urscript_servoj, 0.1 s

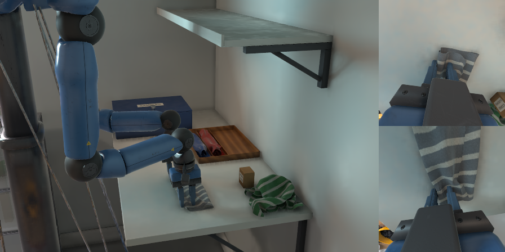R joints -18 -11 106 -1 -92 -68, 364 -130 14, 5 -1 -100, 100 -7 6, 27. L joints -29 -5 100 -2 -92 114, 376 60 14, 6 0 -100, 100 -8 6, 26. Torso joints 746. Base. Camera 38 -1222 709, 28 90 -35, 95 -30 -1
servoj([-0.3120, -0.1929, 1.8476, -0.0250, -1.6059, -1.1854]) # right
rq_move(183) # right
servoj([-0.5005, -0.0920, 1.7501, -0.0276, -1.6059, 1.9943]) # left
rq_move(185) # left
set_torso([0.746])
set_base([0.000, 0.000, 0.0000])

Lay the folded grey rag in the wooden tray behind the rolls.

servoj([-0.3088, -0.1882, 1.8389, -0.0247, -1.6018, -1.1886]) # right
rq_move(201) # right
servoj([-0.4913, -0.0803, 1.7350, -0.0212, -1.6077, 1.9854]) # left
rq_move(201) # left
set_base([0.000, 0.000, -0.0003])
